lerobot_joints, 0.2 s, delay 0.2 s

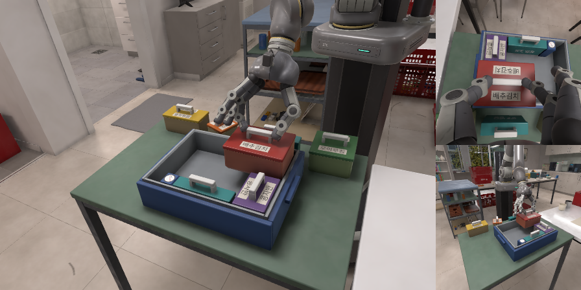R joints -23 23 -21 130 117 15 -45, 613 55 916, 56 11 -82, 31 -95 8, 59, tips 0 -44 176, 30 94 176, 0 38 178, -30 95 176. Torso joints 740. Camera 1091 445 1287, -55 -62 -56, -71 70 -9
{"j1.pos": -22.9, "j2.pos": 22.8, "j3.pos": -21.3, "j4.pos": 130.4, "j5.pos": 116.6, "j6.pos": 15.2, "j7.pos": -45.0, "grip.pos": 39, "thumb_x.pos": 0.0, "thumb_y.pos": -44.4, "thumb_z.pos": 176.2, "index_x.pos": 30.3, "index_y.pos": 94.3, "index_z.pos": 176.1, "middle_x.pos": 0.0, "middle_y.pos": 37.9, "middle_z.pos": 178.3, "ring_x.pos": -30.3, "ring_y.pos": 94.5, "ring_z.pos": 176.0, "t1.pos": 740.2}

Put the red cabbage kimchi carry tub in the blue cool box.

{"j1.pos": -28.6, "j2.pos": 30.3, "j3.pos": -27.8, "j4.pos": 130.6, "j5.pos": 125.7, "j6.pos": 23.6, "j7.pos": -55.4, "grip.pos": 29, "thumb_x.pos": 0.0, "thumb_y.pos": -34.8, "thumb_z.pos": 174.9, "index_x.pos": 30.3, "index_y.pos": 94.4, "index_z.pos": 176.0, "middle_x.pos": 0.0, "middle_y.pos": 24.3, "middle_z.pos": 175.2, "ring_x.pos": -30.3, "ring_y.pos": 94.3, "ring_z.pos": 176.1, "t1.pos": 740.6}
